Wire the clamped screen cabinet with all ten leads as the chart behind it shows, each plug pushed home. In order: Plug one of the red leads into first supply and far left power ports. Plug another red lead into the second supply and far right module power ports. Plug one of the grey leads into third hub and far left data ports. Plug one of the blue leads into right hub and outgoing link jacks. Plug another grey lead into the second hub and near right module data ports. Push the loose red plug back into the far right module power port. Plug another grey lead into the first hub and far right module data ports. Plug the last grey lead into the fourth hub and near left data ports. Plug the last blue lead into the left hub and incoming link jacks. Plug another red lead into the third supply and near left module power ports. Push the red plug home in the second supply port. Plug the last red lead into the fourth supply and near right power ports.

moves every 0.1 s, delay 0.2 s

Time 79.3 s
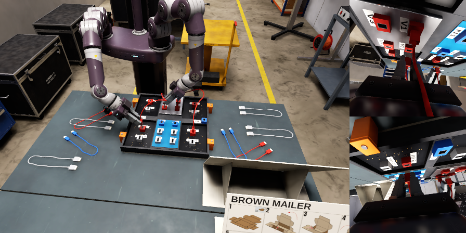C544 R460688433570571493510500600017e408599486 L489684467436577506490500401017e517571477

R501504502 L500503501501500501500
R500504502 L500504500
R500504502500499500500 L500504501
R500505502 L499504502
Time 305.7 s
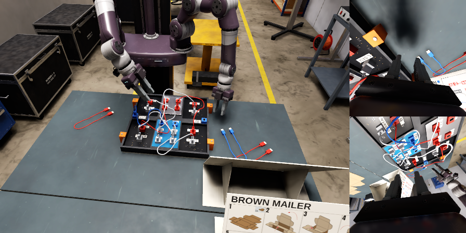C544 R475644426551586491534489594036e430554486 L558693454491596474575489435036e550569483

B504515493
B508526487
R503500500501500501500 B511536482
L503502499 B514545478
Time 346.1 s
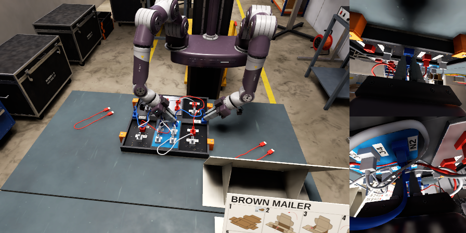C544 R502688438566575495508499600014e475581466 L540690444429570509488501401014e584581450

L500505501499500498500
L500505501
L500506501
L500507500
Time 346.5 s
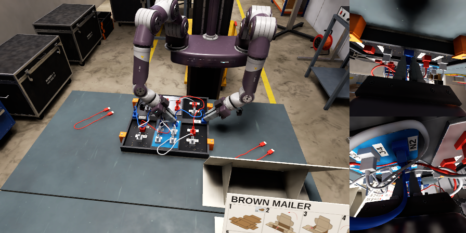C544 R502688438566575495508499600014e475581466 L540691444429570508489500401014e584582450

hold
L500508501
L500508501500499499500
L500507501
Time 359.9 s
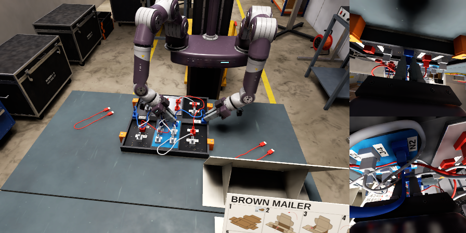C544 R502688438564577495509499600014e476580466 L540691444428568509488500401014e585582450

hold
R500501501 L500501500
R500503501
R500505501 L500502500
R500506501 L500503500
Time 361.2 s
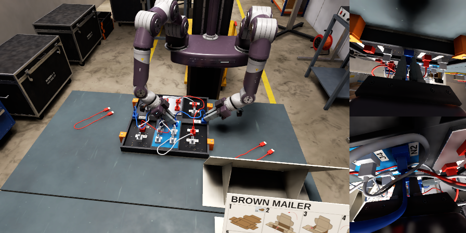C544 R502691438565576494509500600014e475583465 L540691444427568509488500401014e585583450

R501501500500499501513 L500501500500500499513
R501500500 L500500500
hold
hold
R499498502 L502497502
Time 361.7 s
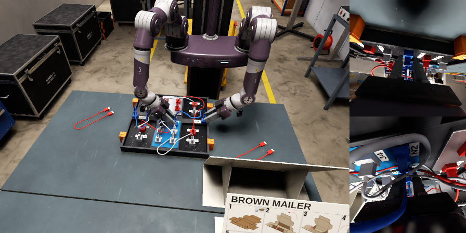C544 R502691437564576495508500600027e475582465 L540691443427568509488501401027e585583450

R496493502 L505493501
R492487502 L510488500
R489481502 L514483499
R487476502499499501510 L518481498499499499510
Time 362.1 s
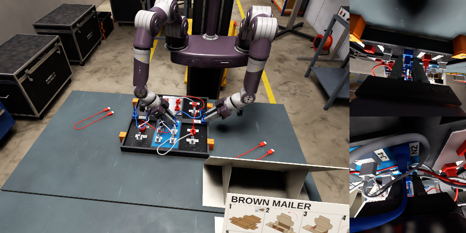C544 R501689438564577495508500600027e474580466 L541689444428568509488500401027e586580451

R487470503496496502500 L524488494496495496500
R486464503492492503500 L528497490493492493500
R484453503487486506500 L528506483489491488500
R483445502484481508500 L525512479487492485500
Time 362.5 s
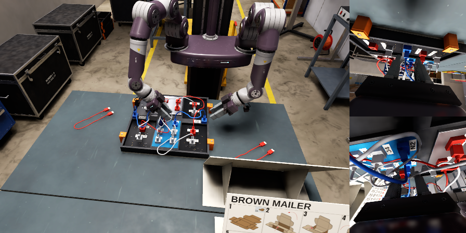C544 R495678438563578494504505600037e473570472 L550684441430571502493497400037e593573453

R488443496481477510500 L520514480488494483500
R498447487480474511500 L517513482490496483500
R511453478479472512500 L515511483492497485500
R521461474481473510500 L513509487494498487500
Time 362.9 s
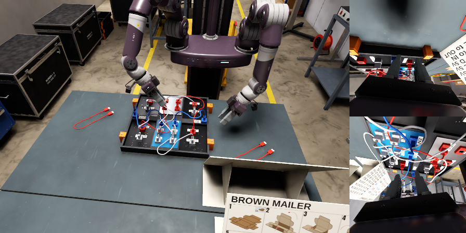C544 R489656437555583490475528592037e480553483 L559689433447583483501480402037e591572456

R528474478484476508500 L511507489495498488500
R528488485489480505500 L508504493497498491500
R518496493494488502500 L505502497499499495500
hold
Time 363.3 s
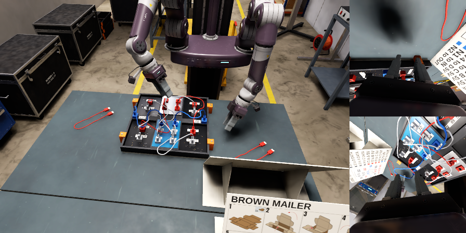C544 R498643427547587487439543567037e489548485 L564693427463589475499472404037e588572457

hold
hold
hold
B500500501
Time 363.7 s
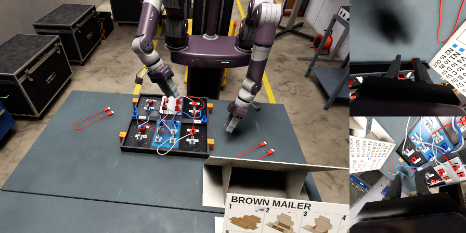C544 R500642426548587487434545561037e489548485 L565693426466590474499472404037e588572457

B504500510
B510499527
B517499544
L500501499500500500500 B521500555
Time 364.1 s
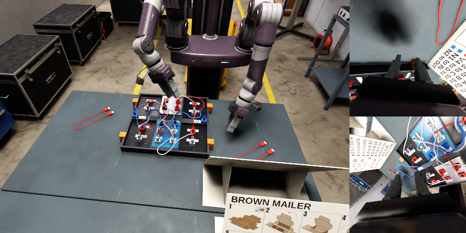C544 R504642423548587489433545558037e491548481 L569693426467590473502472404037e591572457

L501500499 B522500559
B520499555
B516499545
B510500527
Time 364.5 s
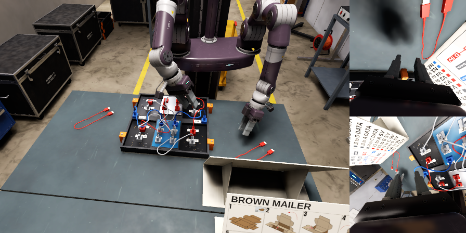C544 R524643407549587497424544547037e501548463 L587693420472590468518472406037e603572456

hold
hold
hold
hold
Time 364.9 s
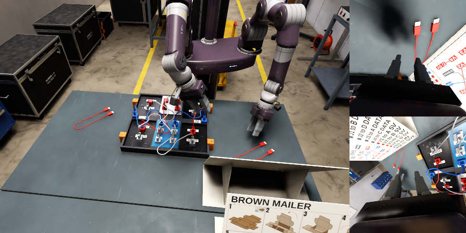C544 R530642404549587500422545543037e505548458 L593693420473590466523472407037e607572456

hold
L500500500
hold
hold
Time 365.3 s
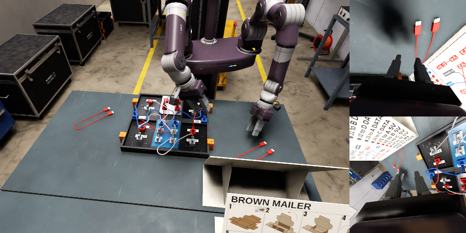C544 R530642404549587500422545543037e505548458 L592693420473590466522472407037e607572456

R513500498495492500500 L504501499500499497500
R528502493491484500500 L508503497501498494500
R541504489486477500500 L511504495502497492500
R549505487483471500500 L513504494502497491500
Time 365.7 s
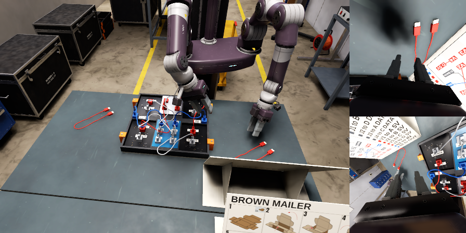C544 R535643402549587500417547531037e507549457 L594694419477592467522471407037e606573456

R551510489482469500500 L513504495503496491500
R551516492481468499500 L513504496504495491500
R548520495481468499500 L511503497504494492500
R545522497482469499500 L511502497505494493500
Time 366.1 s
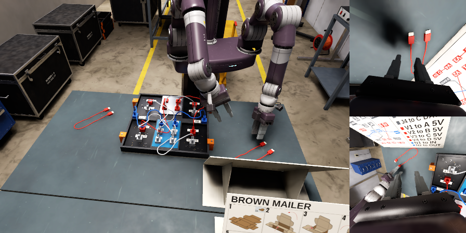C544 R556648397550587500415549480037e517555451 L599696417491595470524473407037e604574456

R543522498482469498500 L510501498506493495500
R540523498481469497500 L510502498506492496500
R537522498481469496500 L509502498506491496500
R535520497480469496500 L507503499507491497500
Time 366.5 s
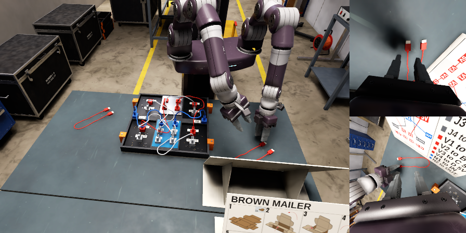C544 R574658396551586502437539433037e527564446 L604697415502598478532478408037e602575454

R533518495480469495500 L505504501508490499500
R531517493479470494500 L504506502508490501500
R530514489478472493500 L502509502508490503500
R529511487478474493500 L499511502508490504500
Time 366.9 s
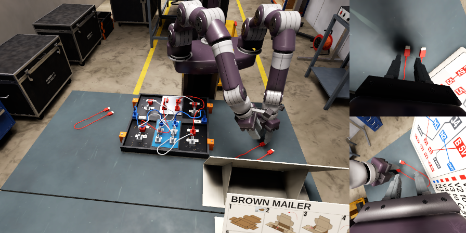C544 R588667394556583502477518404037e534576442 L607700415506599490544488411037e603577449

R524506488482480494500 L498510502506491505500
R517503492487487495500 L497506501504494504500
R508500496493494497500 L498502501
L499500501
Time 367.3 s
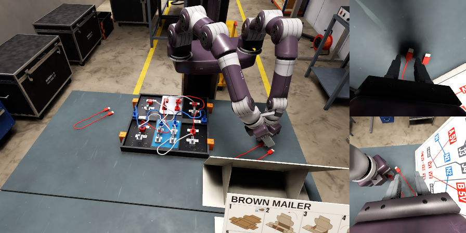C544 R599671389563578500508494400037e538585440 L606704415500600500556500417037e604582446

hold
hold
hold
hold
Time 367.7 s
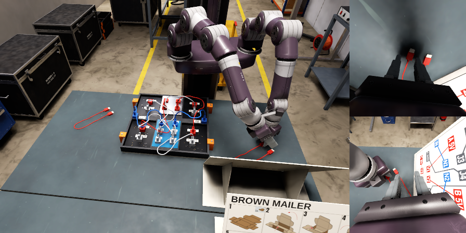C544 R599671388564577499509492401037e538586440 L606704415500600500556500417037e604583446

hold
R499499501
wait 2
R499499501 L500499501500500500497
L502501501500502500497
L503502501500505500500
L504503501499506500500
L504503501499507500500
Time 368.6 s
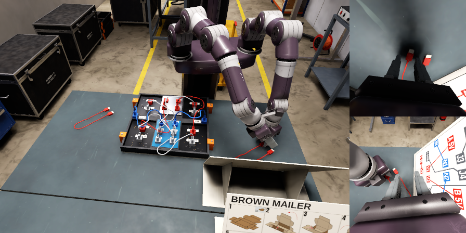C544 R599671388564577499509492401037e538586440 L607705416500600500553500415037e605583446

L503503502500505500500
L502503501500502500500
L501504501
L500505501
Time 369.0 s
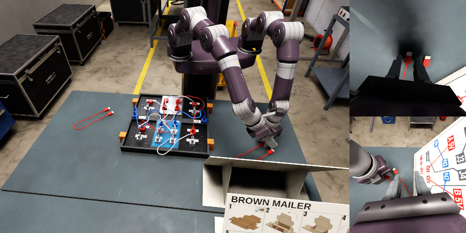C544 R599671388564577499509492401037e538586440 L609707416500600500547500412034e606585445

L499504501500500500500
L499503501
L500503501
L500503501
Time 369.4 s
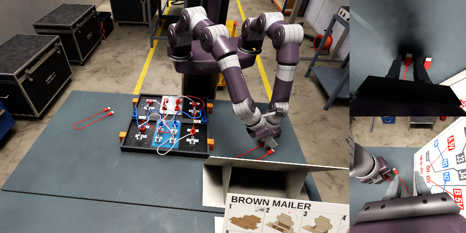C544 R599671388564577499509492401037e538586440 L608709416500600500547500412034e606587445

L500503500
L499503500
L500499501
hold
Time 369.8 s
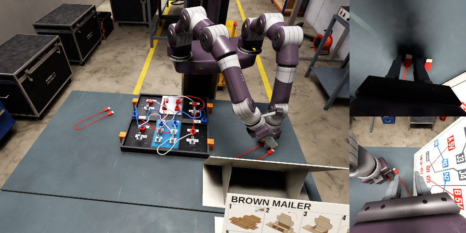C544 R599671388564577499509492401037e538586440 L609710416500600500547500412034e606588445

hold
L499499501
hold
hold
L499499501500500500466
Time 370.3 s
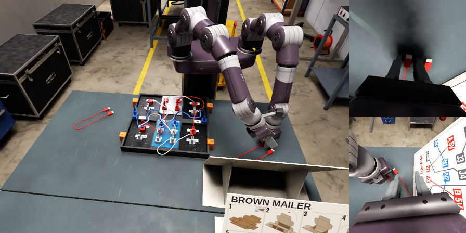C544 R599671388564577499509492401037e538586440 L609710416500600500547500412034e606588445

hold
hold
L500499501
hold
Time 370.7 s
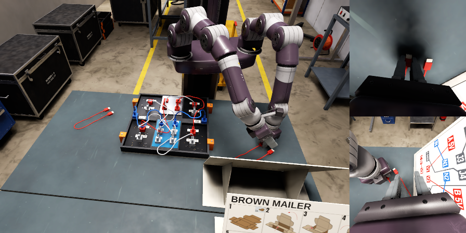C544 R599671388564577499509492401037e538586440 L609710416500600500547500412017e606588445

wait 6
L499499501
hold
hold
L499498500
L499492501
R500501502500500500507 L498487503
R506511507501498499500 L493489514500498500500
R512524514502495497500 L486495528501497500500
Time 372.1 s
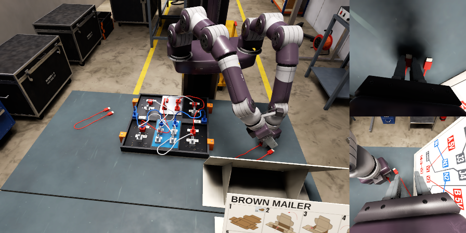C544 R599671388564577500509492401037e538586440 L608708416500600500547500412017e606585445

R518535520503492495500 L479497541502496500500
R522542526504491494500 L474497550502495500500
R523545531504491493500 L473496551501495500500
R521544531504492492500 L474495547501497500500
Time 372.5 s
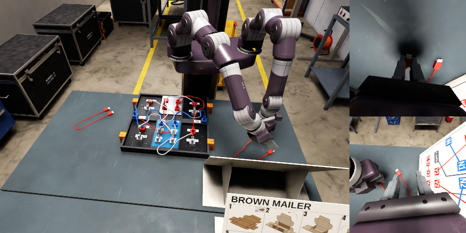C544 R605683394567574508517495402044e542599438 L601706429500600501551501414017e600579448

R510534520504495493500 L479495535500499500500
R500524508503498494500 L485496524
R497512501 L492497513500500499500
R498504501500500498500
